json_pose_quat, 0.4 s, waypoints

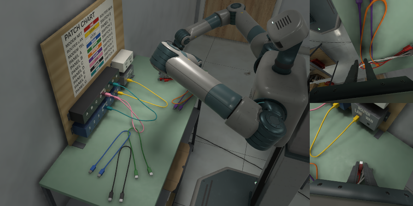R 618 -328 44, 36 22 -91, 51 -86 -1, 20. L 393 -300 49, -8 -50 -86, 99 -16 0, 23. Base. Camera 211 977 1054, 24 -70 -67, -94 -34 2
{"right": {"position": [0.618, -0.328, 0.044], "rotation": [0.060, -0.941, -0.259, -0.208], "gripper": 0.020}, "left": {"position": [0.393, -0.300, 0.049], "rotation": [0.168, 0.736, 0.625, -0.199], "gripper": 0.023}, "base": [0.000, 0.000, 0.000]}

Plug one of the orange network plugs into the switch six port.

{"right": {"position": [0.633, -0.318, 0.016], "rotation": [0.064, -0.938, -0.270, -0.208]}, "left": {"position": [0.391, -0.318, 0.021], "rotation": [0.172, 0.729, 0.633, -0.194]}}
